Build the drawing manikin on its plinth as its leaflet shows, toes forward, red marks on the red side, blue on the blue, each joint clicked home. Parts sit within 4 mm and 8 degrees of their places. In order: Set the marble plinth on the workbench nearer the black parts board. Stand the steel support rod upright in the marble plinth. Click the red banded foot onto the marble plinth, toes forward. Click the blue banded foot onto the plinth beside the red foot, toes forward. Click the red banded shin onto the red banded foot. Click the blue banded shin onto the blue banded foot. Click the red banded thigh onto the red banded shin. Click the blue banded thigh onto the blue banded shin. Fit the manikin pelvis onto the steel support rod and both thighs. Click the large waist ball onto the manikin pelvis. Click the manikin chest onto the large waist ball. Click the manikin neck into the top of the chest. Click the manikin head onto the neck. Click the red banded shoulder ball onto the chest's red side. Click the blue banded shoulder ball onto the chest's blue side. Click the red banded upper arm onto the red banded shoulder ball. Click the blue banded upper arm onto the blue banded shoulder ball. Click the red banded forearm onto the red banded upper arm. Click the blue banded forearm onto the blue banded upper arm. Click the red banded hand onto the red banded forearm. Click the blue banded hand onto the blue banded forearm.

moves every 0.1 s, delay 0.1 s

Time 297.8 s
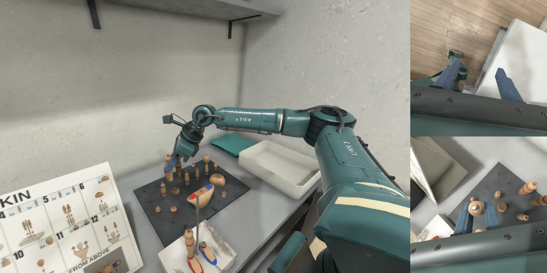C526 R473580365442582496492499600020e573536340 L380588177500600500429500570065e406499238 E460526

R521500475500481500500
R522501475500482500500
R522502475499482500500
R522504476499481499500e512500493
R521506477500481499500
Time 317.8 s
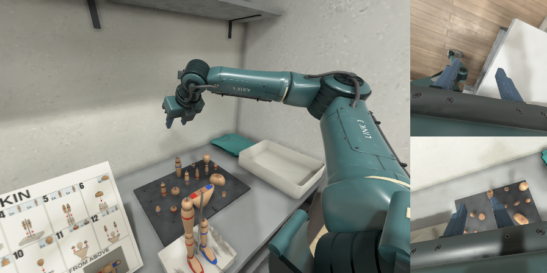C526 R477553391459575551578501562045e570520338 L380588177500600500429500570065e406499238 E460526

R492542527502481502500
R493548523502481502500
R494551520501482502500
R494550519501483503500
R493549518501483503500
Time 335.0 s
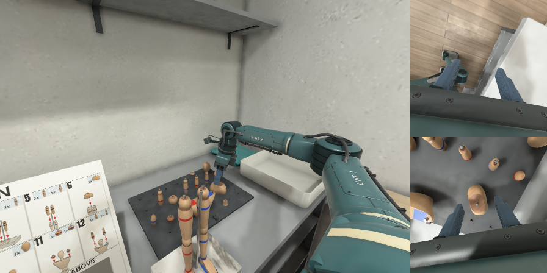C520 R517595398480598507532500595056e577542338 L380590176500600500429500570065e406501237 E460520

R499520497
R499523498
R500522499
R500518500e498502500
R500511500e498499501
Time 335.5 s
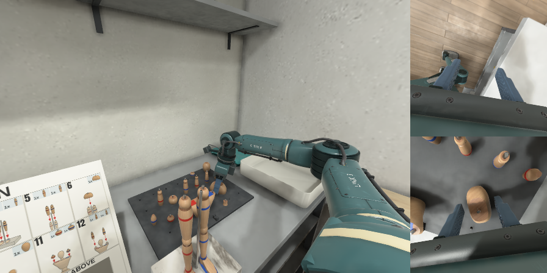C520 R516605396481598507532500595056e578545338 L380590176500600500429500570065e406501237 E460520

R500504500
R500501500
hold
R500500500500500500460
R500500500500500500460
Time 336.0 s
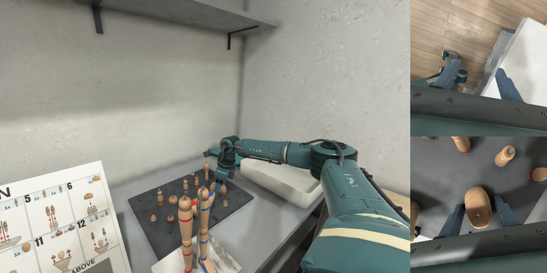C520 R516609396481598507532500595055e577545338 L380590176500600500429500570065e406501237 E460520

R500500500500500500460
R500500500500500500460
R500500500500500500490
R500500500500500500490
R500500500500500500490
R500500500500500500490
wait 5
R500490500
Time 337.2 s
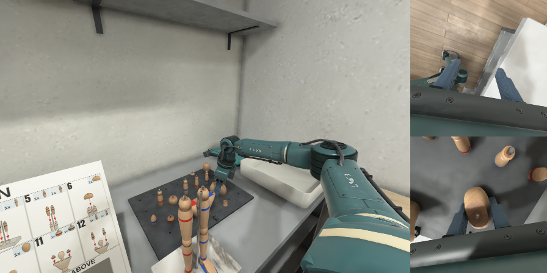C520 R516609396480598507532500595038e577545339 L380590176500600500429500570065e406501237 E460520

R500480499
R499474493500497500500
R498472485500493500500
R498468475500488500500
R498465466499485500500
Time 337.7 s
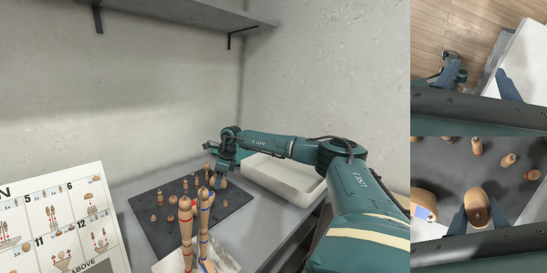C520 R516597392480598506525500597038e580543337 L380590176500600500429500570065e406501237 E460520

R498465462499483500500
R497464461499482500500
R497463461499482500500
R497463461499483500500
R497463461499483500500
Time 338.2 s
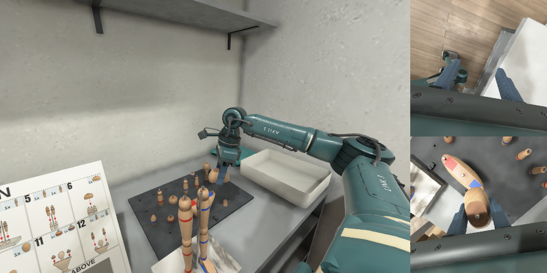C520 R514577371479598499494499600038e587540333 L380590176500600500429500570065e406501237 E460520

R497463460499482499500
R498463461499482499500
R497463461499482500500e498489500
R497463460499482500500e495486501
R497464461499483500500
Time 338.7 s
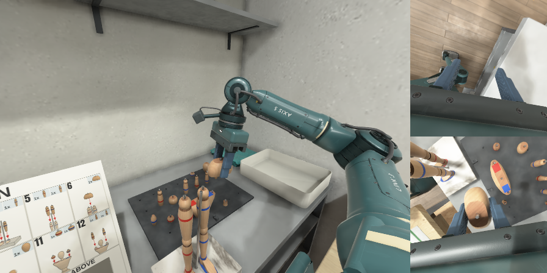C520 R513557350481598493461499592038e587536332 L380590176500600500429500570065e406501237 E460520

R497466464499484500500
R497470467499485500500
R493481472499489500500
R489492477499493500500
R487501482
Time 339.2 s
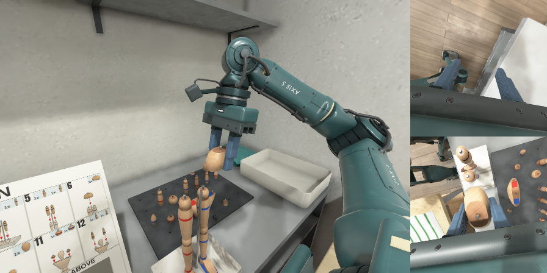C520 R510542332484598488439500579038e583529334 L380590176500600500429500570065e406501237 E460520

R487506487499499500500
R491505493
hold
hold
hold
R499500498502500502500
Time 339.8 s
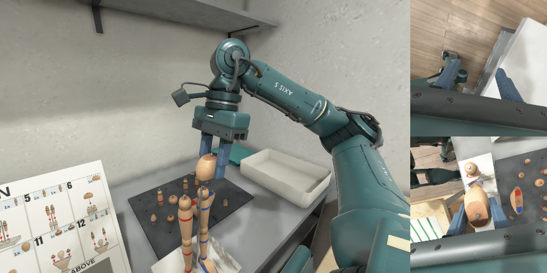C520 R506544327484598487438501578038e579527335 L380590176500600500429500570065e406501237 E460520

R498501495505500504500
R496502492508500506500
R495502491511500508500
R494502489512500510500
R494502489512500510500
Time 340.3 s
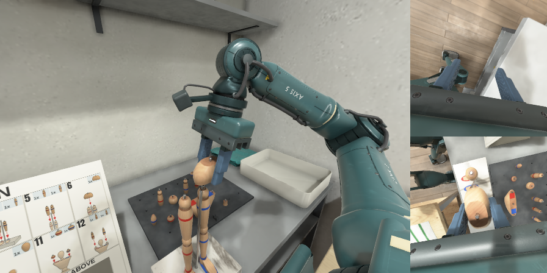C520 R504545324476597498438486577038e582528334 L380590176500600500429500570065e406501237 E460520

R494502489512500509500
R495501490511500508500
R496501492508500507500
R497501495505499505500
hold
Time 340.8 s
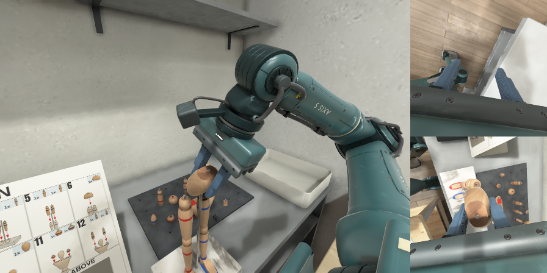C520 R501546319460590519443459571038e586530331 L380590176500600500429500570065e406501237 E460520

R500500499501500500500
Re502496498
hold
hold
R500500500499501499500
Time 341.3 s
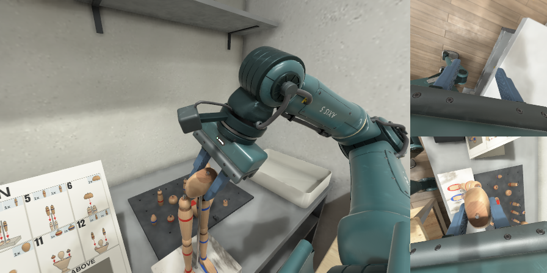C520 R501546318459589520443458571038e587529331 L380590176500600500429500570065e406501237 E460520

R500500501499502499500
R500503500500502499500
R500506500
R500507500
R500507500
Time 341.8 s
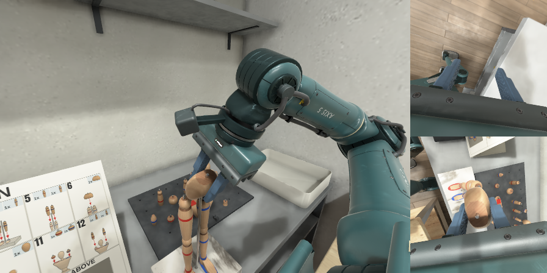C520 R501547318461590521444459572038e586529331 L380590176500600500429500570065e406501237 E460520

hold
R501502500
hold
hold
R500500500
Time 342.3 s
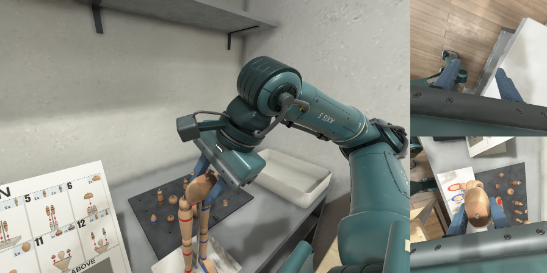C520 R501549318460589521445458572038e587530331 L380590176500600500429500570065e406501237 E460520

R499499500
R497499501
R495499501
R494500500
R493500500
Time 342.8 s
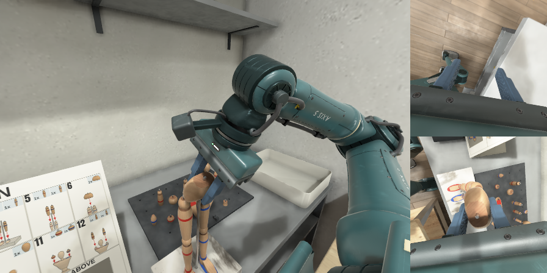C520 R499548319461590521444459572038e585528332 L380590176500600500429500570065e406501237 E460520

R494500502
R496501503499500499500
R498501502497500498500
R499502501495500496500
R499502501494500494500
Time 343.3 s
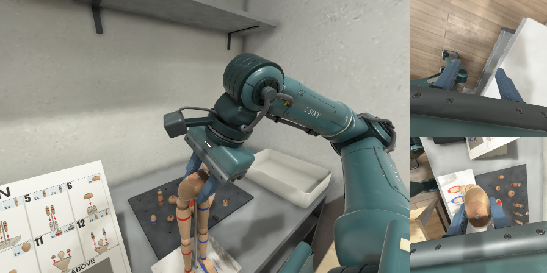C520 R497548319462591518443462573038e583528333 L380590176500600500429500570065e406501237 E460520

R499502501493501493500
R499503501490501492500
R499503502488500490500
R499503502488500489500
R499503501488500489500
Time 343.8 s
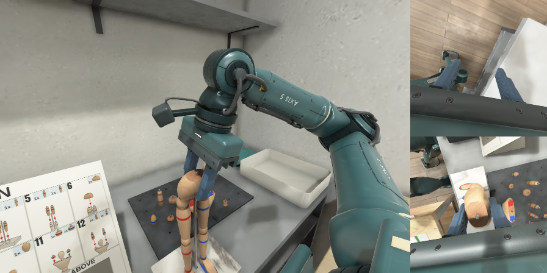C520 R497548319476597500439485578038e577526336 L380590176500600500429500570065e406501237 E460520

R499503501491500491500
R499503501494500494500
hold
hold
R500504501500501499500
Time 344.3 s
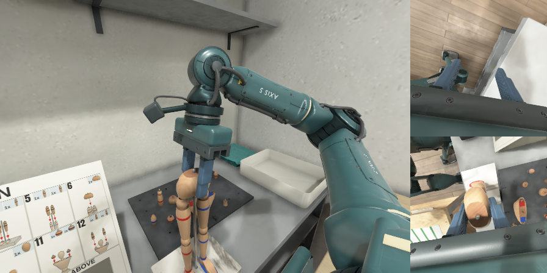C520 R497548319486598488438501579038e572525338 L380590176500600500429500570065e406501237 E460520

hold
R499502501
R499498501
R500494501
R503490502
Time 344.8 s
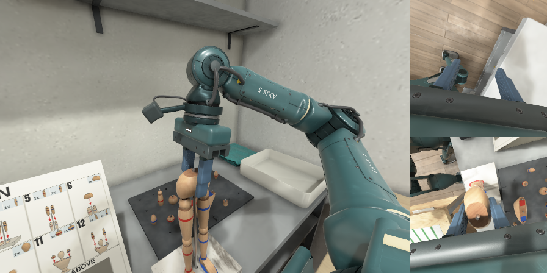C520 R497548320487598488439502579038e572524338 L380590176500600500429500570065e406501237 E460520

R507491505500499501500
R513494511
R519496515500499501500e519506493
R519498515500499501500
R514498512
